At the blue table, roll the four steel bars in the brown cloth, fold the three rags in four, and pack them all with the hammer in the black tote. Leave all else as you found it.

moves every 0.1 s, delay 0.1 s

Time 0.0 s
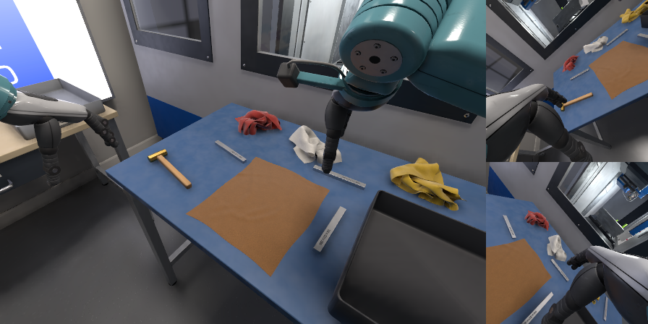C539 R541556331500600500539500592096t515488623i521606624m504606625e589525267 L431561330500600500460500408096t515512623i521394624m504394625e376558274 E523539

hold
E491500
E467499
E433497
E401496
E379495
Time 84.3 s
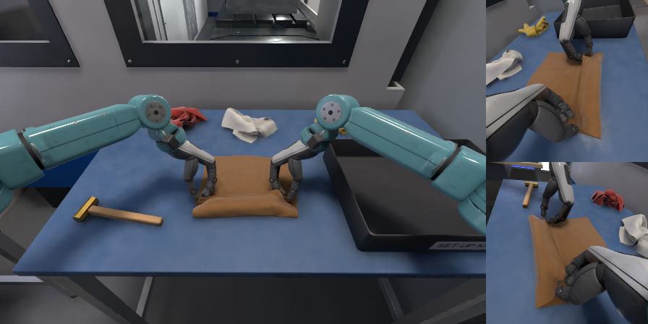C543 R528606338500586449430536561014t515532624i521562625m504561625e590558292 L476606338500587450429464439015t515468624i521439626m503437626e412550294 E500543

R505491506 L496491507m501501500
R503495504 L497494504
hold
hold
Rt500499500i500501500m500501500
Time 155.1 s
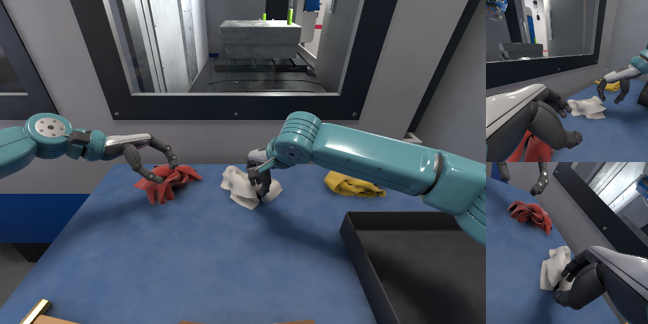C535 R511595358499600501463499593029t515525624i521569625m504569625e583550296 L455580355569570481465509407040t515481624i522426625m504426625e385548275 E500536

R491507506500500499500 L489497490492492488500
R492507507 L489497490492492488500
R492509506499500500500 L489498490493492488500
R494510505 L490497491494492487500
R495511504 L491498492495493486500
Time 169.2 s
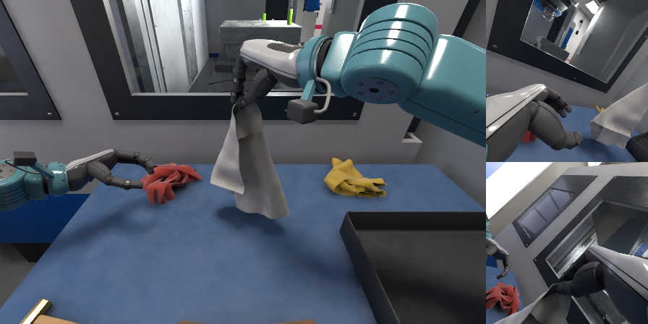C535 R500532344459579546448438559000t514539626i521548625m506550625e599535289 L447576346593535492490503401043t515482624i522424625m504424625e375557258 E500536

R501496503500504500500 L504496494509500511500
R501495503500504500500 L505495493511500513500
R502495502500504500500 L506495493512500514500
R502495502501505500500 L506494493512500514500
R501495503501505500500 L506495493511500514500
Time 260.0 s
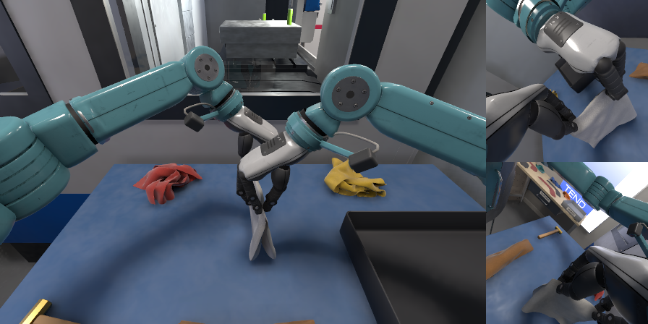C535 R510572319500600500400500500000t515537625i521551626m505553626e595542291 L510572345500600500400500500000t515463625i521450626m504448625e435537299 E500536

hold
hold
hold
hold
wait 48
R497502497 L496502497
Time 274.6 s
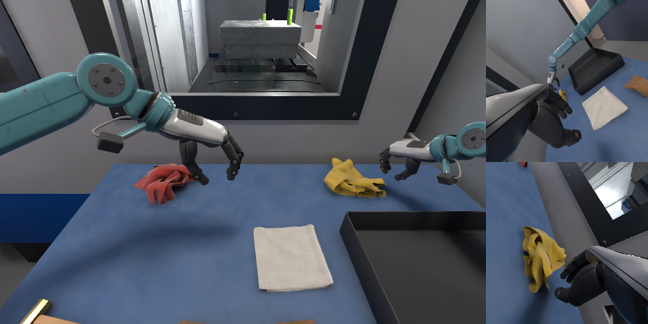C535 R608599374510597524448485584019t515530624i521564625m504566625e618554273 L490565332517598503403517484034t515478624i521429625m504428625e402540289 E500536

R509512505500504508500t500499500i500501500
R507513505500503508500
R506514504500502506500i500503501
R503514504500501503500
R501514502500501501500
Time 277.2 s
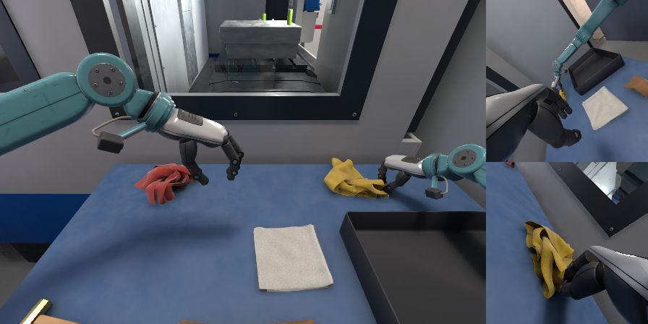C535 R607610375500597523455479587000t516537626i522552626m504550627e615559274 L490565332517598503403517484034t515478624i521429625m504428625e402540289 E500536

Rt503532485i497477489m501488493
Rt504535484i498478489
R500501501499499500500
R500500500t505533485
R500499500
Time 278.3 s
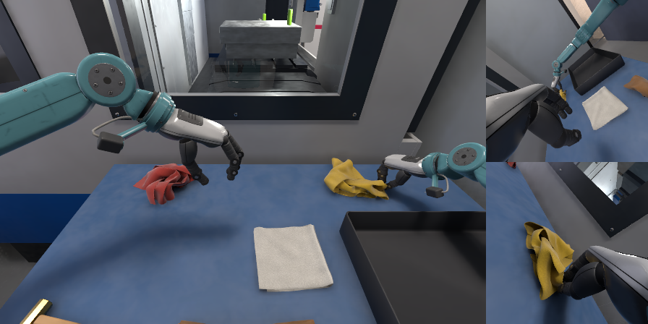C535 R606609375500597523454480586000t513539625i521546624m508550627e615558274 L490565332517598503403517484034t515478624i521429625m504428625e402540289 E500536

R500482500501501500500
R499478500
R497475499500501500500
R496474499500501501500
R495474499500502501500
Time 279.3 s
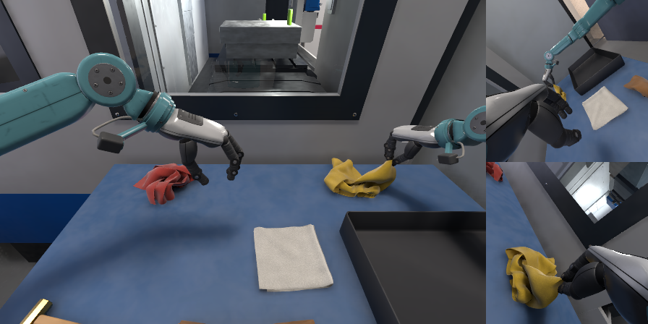C535 R602585375500597523458479588000t513539625i521546624m508550627e619549272 L490565332517598503403517484034t515478624i521429625m504428625e402540289 E500536

R498492500500501500500
R499496500
hold
hold
hold
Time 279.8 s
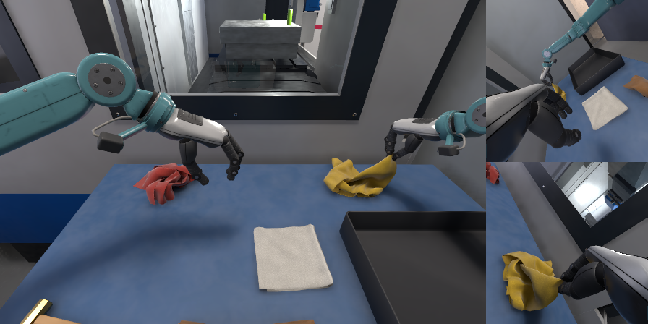C535 R602582375501597523459479589000t513539625i521546624m508550627e619548272 L490565332517598503403517484034t515478624i521429625m504428625e402540289 E500536

hold
hold
R498495500500500501500e501495500 L499500500t500498500i500502500m500502500
R496489499 L497500500t500497500i500501500m500501500
R495481498500500502500 L496499499501500500500t500490498i500505499m500503499
R494476497500500503500 L495499498502499500500t500499500i500501500m499500500
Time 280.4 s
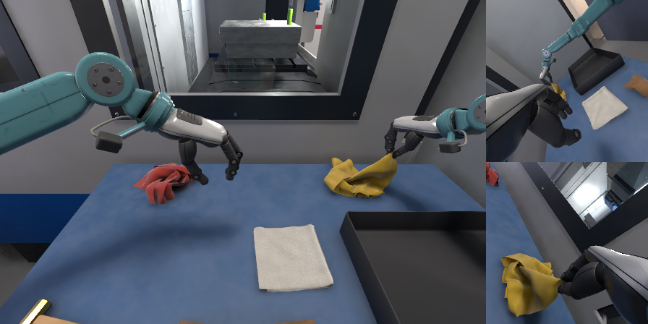C535 R600579374500597524459478589000t513539625i521546624m508550627e619546272 L489565331517598503403517484031t515475624i521430625m504429625e401540288 E500536

R491469497500500503500 L494500498503499501500t500494499i500504500m500502500
R489464497501500503500 L493501499t500503501i500500501
R488462497501500504500 L492500498502500500500t500498500i500501500m500501500
R489462496500500504500 L492500498503500500500t500504501i500499500
R488461496500499504500 L492500498503499501500
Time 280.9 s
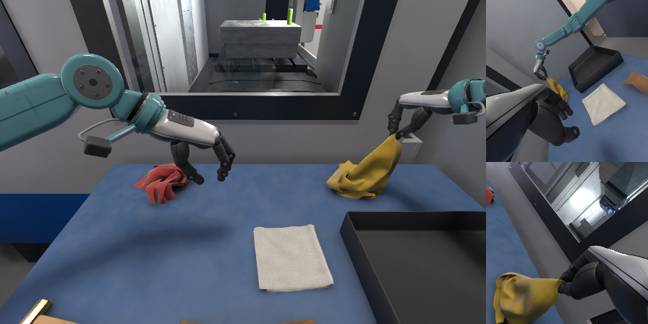C535 R595562373494597525461475588000t513539625i521546624m508550627e619540273 L486565331517598507403518483025t515472624i521433625m504431625e397540286 E500536

R487462496500499504500e496483502 L492500498502499501500
R485464495501500503500 L492500498502500500500
R484464494501500503500 L491500498503500500500
R481466493501500504500 L490500498
R479467492502500504500 L490500499502499501500
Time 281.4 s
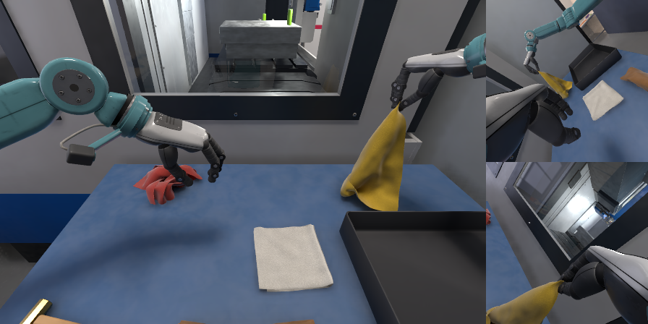C535 R587542371488596526462471588000t513539625i521545624m508550627e617532274 L481565330516598513403518483028t515475625i521432625m504431625e393540283 E500536

R478468492502500504500 L490500499503499501500
R477467491502500504500 L490500498503500501500
R477468491502500504500 L489500498502500500500
R476469491502500503500 L489500498502500500500e492497492
R475471490501500503500 L490500498503499501500
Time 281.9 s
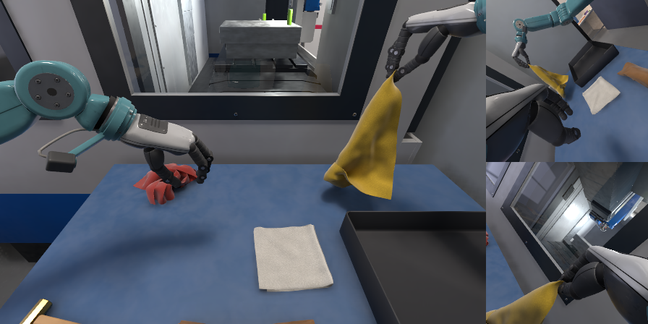C535 R575525366481594529464466587000t512539625i521545624m509551627e614526276 L475565329515597517403518483028t515475625i521432625m504431625e389540278 E500536

R473475489501501503500 L490500498504499501500
R471479488501500504500e495488501 L491501498504499501500e495502495
R469481487500500504500m496486492 L491500497504499501500e491502491
R468485485 L492500496505499501500e491499490
R466488484499500502500 L492499496505500500500
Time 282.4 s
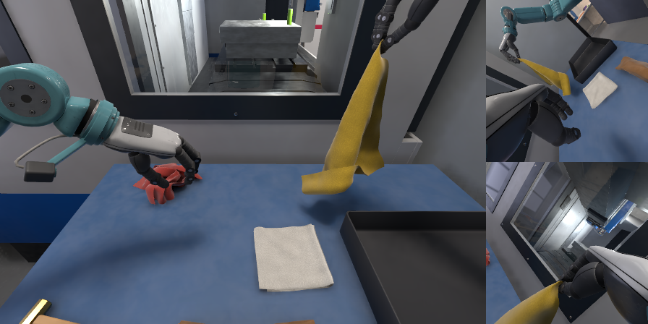C535 R559513360476592530467463587000t511540624i521545624m508551627e611520276 L470565328513596524403517483028t515475625i521432625m504431625e384540274 E500536

R465490484499500503500 L492501496505500501500
R465490484499500503500 L492501497505499501500
R465491482 L492501497505499501500
R466492481499500502500 L492500496505499501500
R467493479 L493500496505499501500
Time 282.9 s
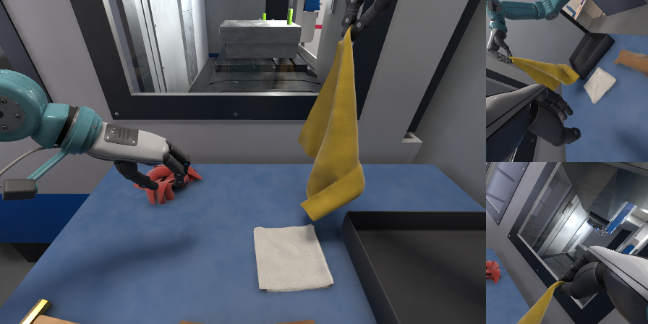C535 R541507351473592529468463587000t511540624i521545624m507552627e606516279 L466565327511594534403517483028t515475625i521432625m504431625e380540269 E500536

R468495477499500501500 L494500497505499501500
R470497475e491488501 L494500497505499501500
R470498474499500500500e491487500 L495500497505499501500
R471499472e491488500 L495500497505499501500
R471500472498499500500e490489501 L495501497505499501500
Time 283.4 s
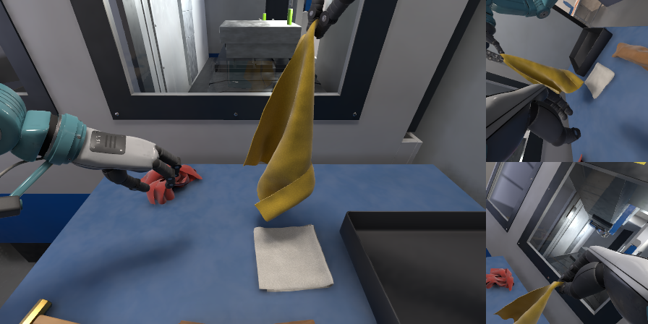C535 R524505338472592528469463588000t511540624i521545624m507552627e602510280 L463565326509590542403517483028t515475625i521432625m504431625e377540264 E500536

R472501472 L495501497505499501500
R472500472 L496500497504499500500
R475500475499500500500 L496500497504500500500
R479499480 L496500498504500501500
R485500485499500500500 L498501498
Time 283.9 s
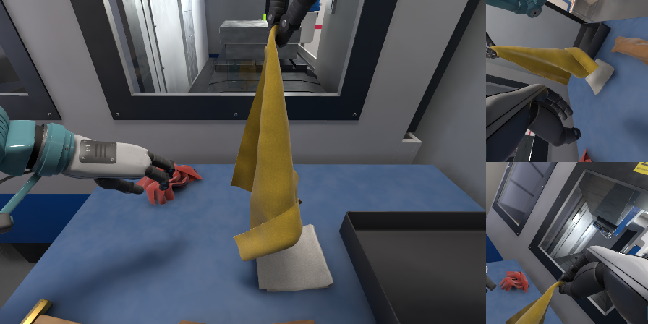C535 R510506324472592526468465588000t511540624i521545624m507552627e595505281 L460565324507586550403518483028t515475625i521432625m504431625e374541260 E500536

R490500489 L499501499501499500500
R495500494 L499500499
R498500498
L500500500
hold
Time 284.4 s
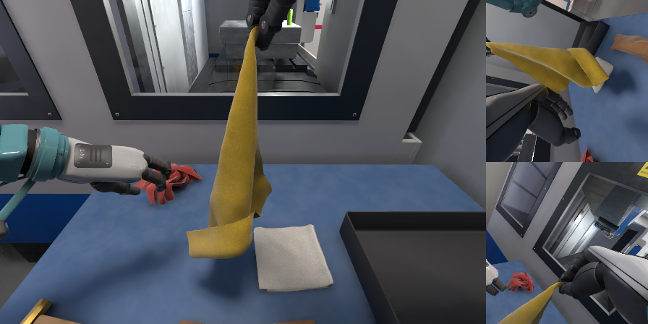C535 R506506320472592526468466588000t511540624i521545624m507552627e593503281 L460565324507586551403518483028t515475625i521432625m504431625e374541259 E500536

hold
hold
hold
hold
hold
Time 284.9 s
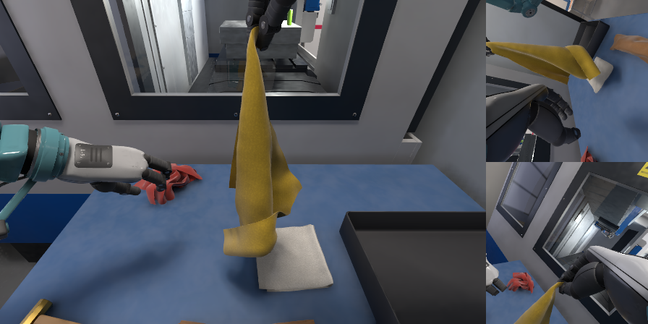C535 R506506320472592526468466588000t511540624i521545624m507552627e593503281 L460565324507586551403518483028t515475625i521432625m504431625e374541259 E500536

hold
hold
hold
hold
hold
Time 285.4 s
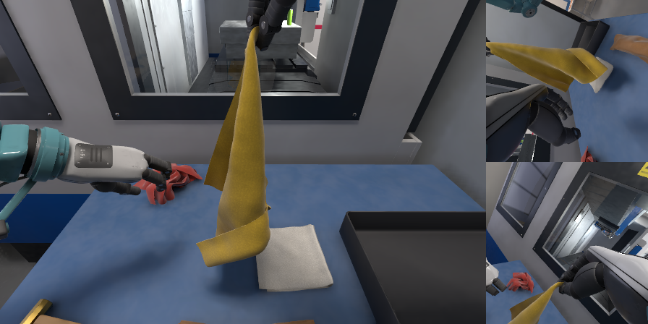C535 R506506320472592526468466588000t511540624i521545624m507552627e593503281 L460565324507586551403518483028t515475625i521432625m504431625e374541259 E500536

hold
hold
hold
hold
hold
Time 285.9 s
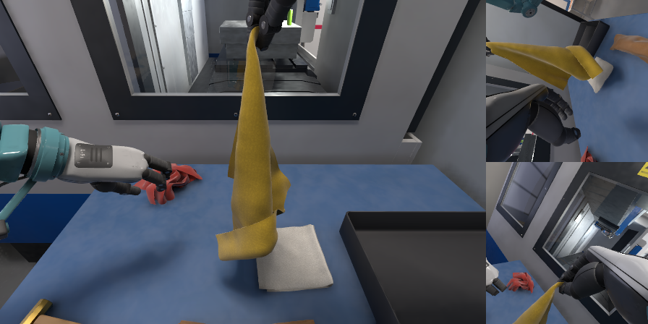C535 R506506320472592526468466588000t511540624i521545624m507552627e593503281 L460565324507586551403518483028t515475625i521432625m504431625e374541259 E500536

hold
hold
hold
hold
hold
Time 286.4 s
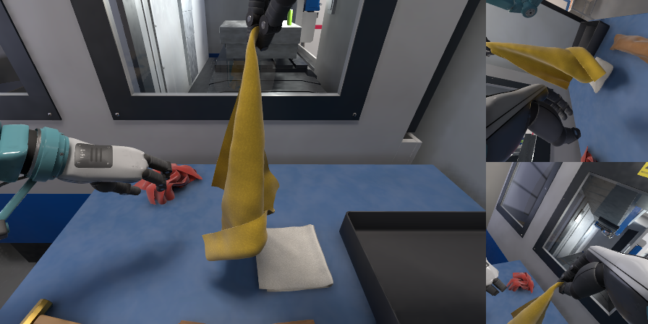C535 R506506320472592526468466588000t511540624i521545624m507552627e593503281 L460565324507586551403518483028t515475625i521432625m504431625e374541259 E500536

hold
hold
hold
hold
hold
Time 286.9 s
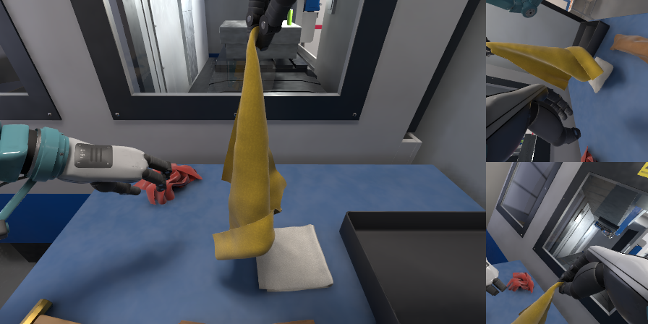C535 R506506320472592526468466588000t511540624i521545624m507552627e593503281 L460565324507586551403518483028t515475625i521432625m504431625e374541259 E500536

hold
hold
hold
hold
hold
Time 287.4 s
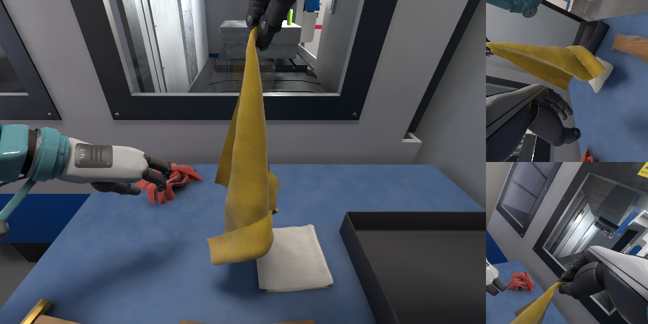C535 R506506320472592526468466588000t511540624i521545624m507552627e593503281 L460565324507586551403518483028t515475625i521432625m504431625e374541259 E500536

hold
hold
hold
hold
hold
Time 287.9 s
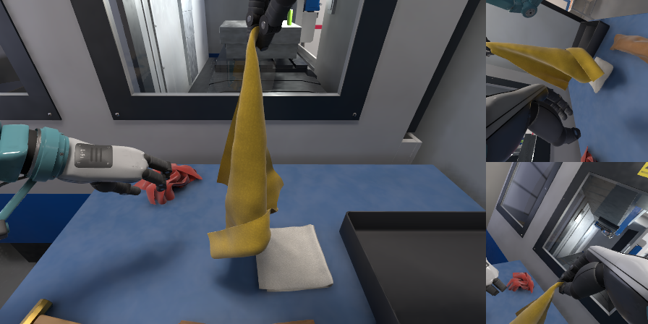C535 R506506320472592526468466588000t511540624i521545624m507552627e593503281 L460565324507586551403518483028t515475625i521432625m504431625e374541259 E500536

hold
hold
hold
hold
hold
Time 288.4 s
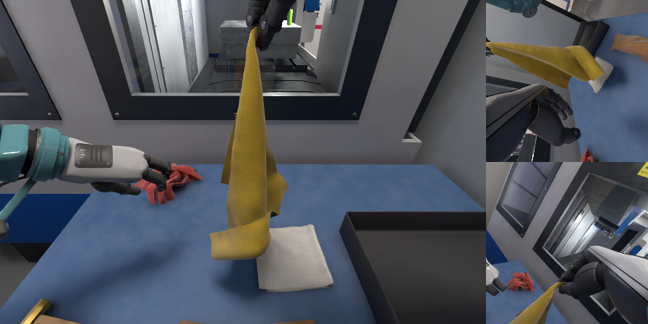C535 R506506320472592526468466588000t511540624i521545624m507552627e593503281 L460565324507586551403518483028t515475625i521432625m504431625e374541259 E500536

hold
hold
hold
hold
hold
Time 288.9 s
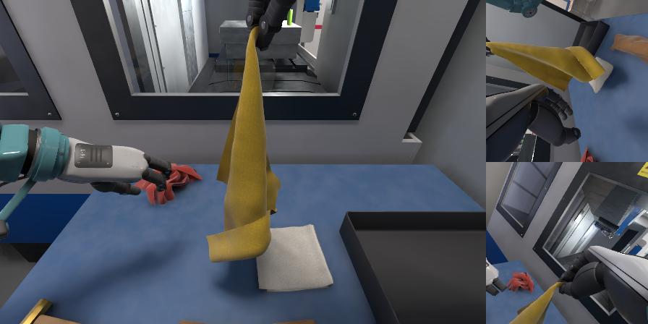C535 R506506320472592526468466588000t511540624i521545624m507552627e593503281 L460565324507586551403518483028t515475625i521432625m504431625e374541259 E500536

hold
hold
hold
hold
hold
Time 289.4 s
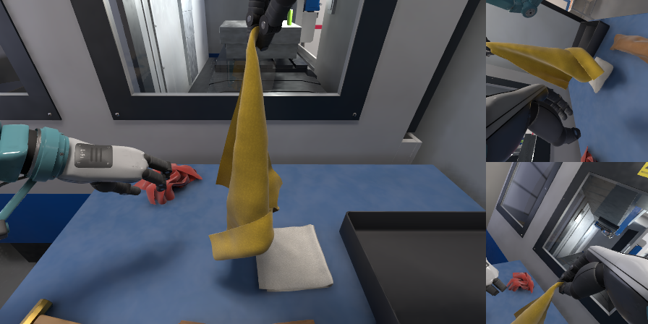C535 R506506320472592526468466588000t511540624i521545624m507552627e593503281 L460565324507586551403518483028t515475625i521432625m504431625e374541259 E500536

hold
hold
hold
hold
hold
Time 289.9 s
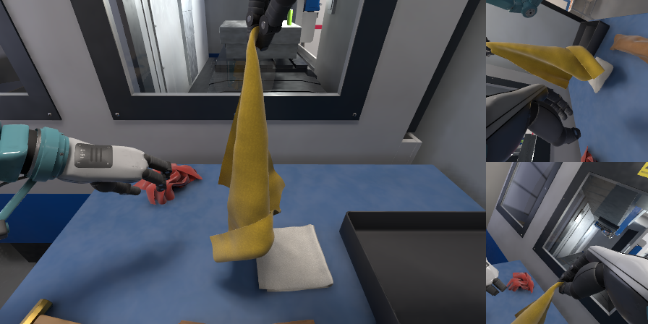C535 R506506320472592526468466588000t511540624i521545624m507552627e593503281 L460565324507586551403518483028t515475625i521432625m504431625e374541259 E500536

hold
hold
hold
hold
hold
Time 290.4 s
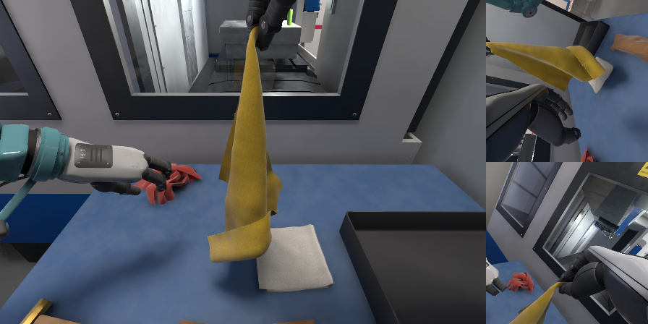C535 R506506320472592526468466588000t511540624i521545624m507552627e593503281 L460565324507586551403518483028t515475625i521432625m504431625e374541259 E500536

hold
hold
hold
hold
hold
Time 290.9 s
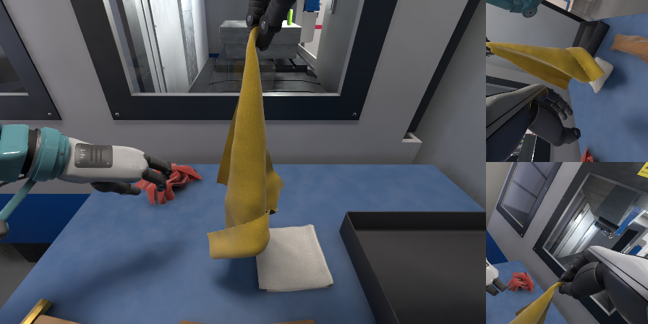C535 R506506320472592526468466588000t511540624i521545624m507552627e593503281 L460565324507586551403518483028t515475625i521432625m504431625e374541259 E500536

hold
hold
hold
L500500501498500500500
L501499501496499499500
L502499502492498498500
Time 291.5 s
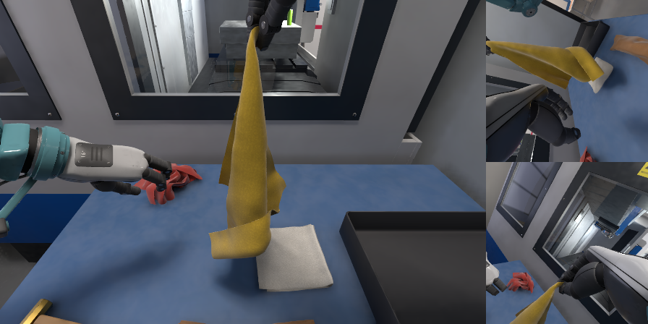C535 R506506320472592526468466588000t511540624i521545624m507552627e593503281 L460565324507587549403518482028t515475625i521432625m504431625e374541260 E500536

L502499503489497497500
L502499504487496495500
L502498505485495495500
L503499505483495495500
L503499505483495495500
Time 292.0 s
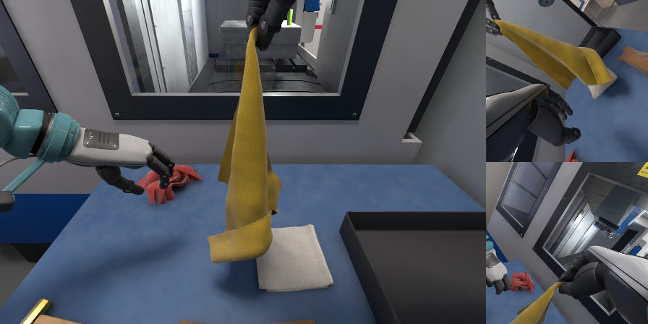C535 R506506320472592526468466588000t511540624i521545624m507552627e593503281 L461565325511596526406519470028t515475625i521432625m504431625e378540266 E500536

L503499505484494495500
L503499505484494494500
L502499505483495494500
L502500505483495495500e508498511
L502501505483495495500e508498510
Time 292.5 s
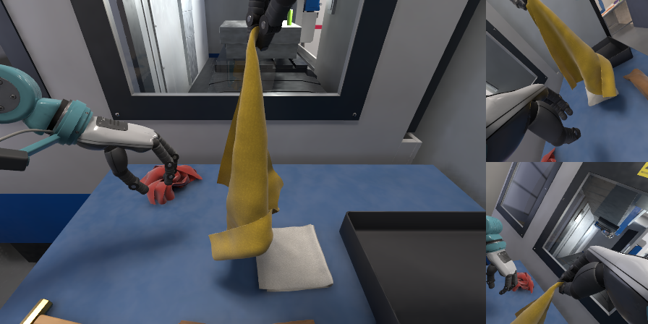C535 R506506320472592526468466588000t511540624i521545624m507552627e593503281 L463564327519598497412516456028t515475625i521432625m504431625e382540271 E500536

L503500505484495495500
L503500504484495494500
L503501504485494493500
L503501505486493492500
L503501504487493491500
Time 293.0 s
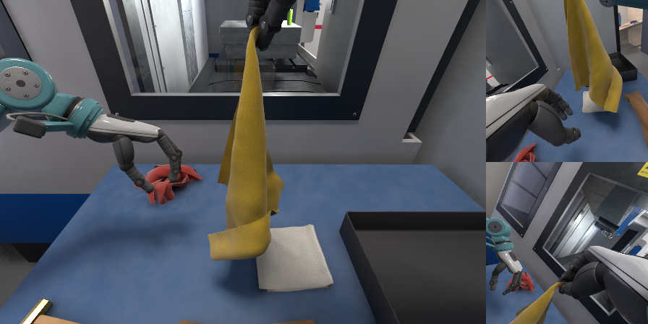C535 R506506320472592526468466588000t511540624i521545624m507552627e593503281 L465564328532590472419512443028t515475625i521432625m504431625e385542275 E500536

L504500504488492490500
L505500504489491489500
L505500503490491488500
L505501503490491488500
L506501503490491488500
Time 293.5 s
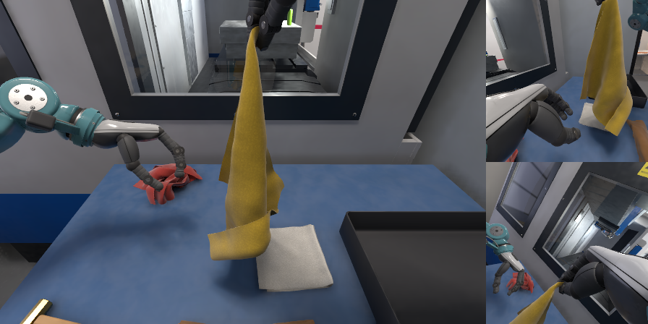C535 R506506320472592526468466588000t511540624i521545624m507552627e593503281 L469564330554575462431513429028t515475625i521432625m504431625e385547274 E500536

L506501503490491488500
L506501502490491488500e495507493
L506501502490490487500
L506501502490490487500
L506501502490491488500
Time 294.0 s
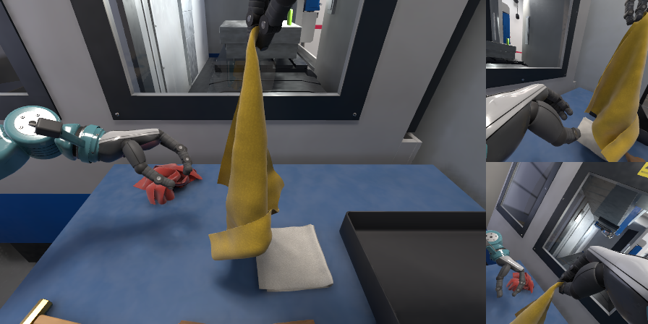C535 R506506320471592526468466588000t511540624i521545624m507552627e593503281 L473563331576552461448512416028t515475625i521432625m504431625e383552271 E500536

L506501502490491488500
L506501502490490488500
L506501502490490488500
L506501501491491488500
L506502501492492489500e499515494
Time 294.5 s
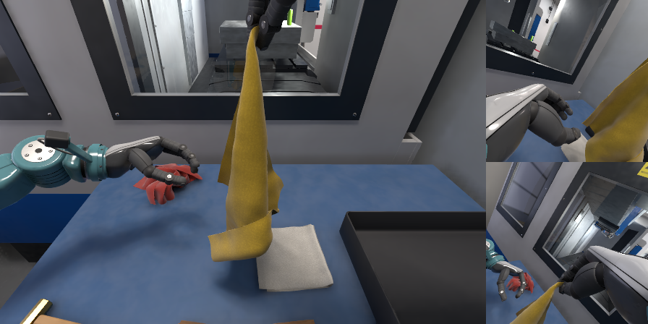C535 R506506320471592526468466588000t511540624i521545624m507552627e593503281 L476563332591528468465506406028t515475625i521432625m504431625e381557267 E500536

L505501501493493491500e500515495
L504501501494495493500e501512496
L503500500496497495500e501508497
hold
hold
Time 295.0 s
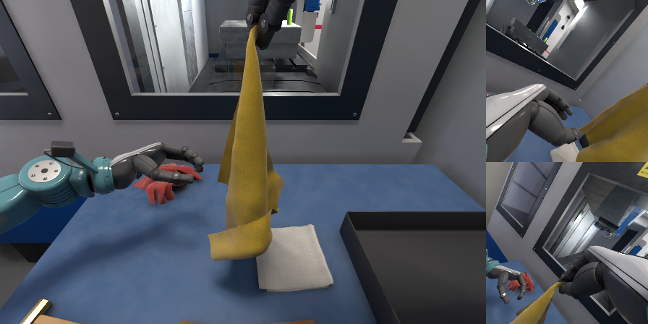C535 R506506320472592526468466588000t511540624i521545624m507552627e593503281 L478563333595515474473500404028t515475625i521432625m504431625e381562266 E500536

hold
hold
hold
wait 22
L504500499
L508501498
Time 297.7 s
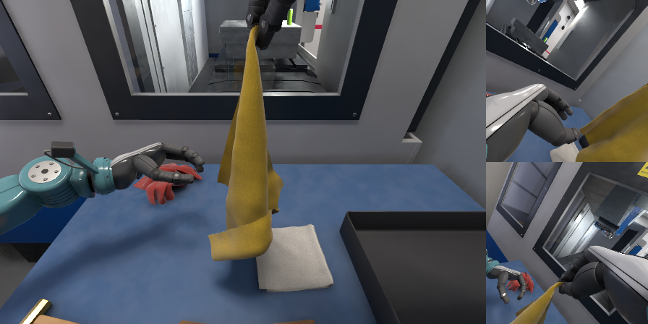C535 R506506320472592526468466588000t511540624i521545624m507552627e593503281 L478563333595515474473501404028t515475625i521432625m504431625e381562266 E500536

L513501497
L516502496500499499500
L518502495
L518502495
L518501495
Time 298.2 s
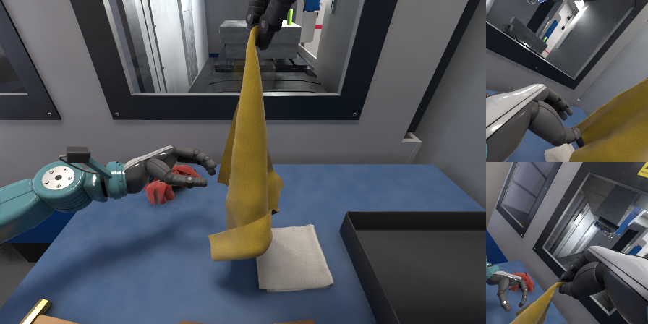C535 R506506320472592526468466588000t511540624i521545624m507552627e593503281 L486563331596514474474501403028t515475625i521432625m504431625e384562269 E500536

L517502495499500500500
L514501496
L510501497
L505501498
hold
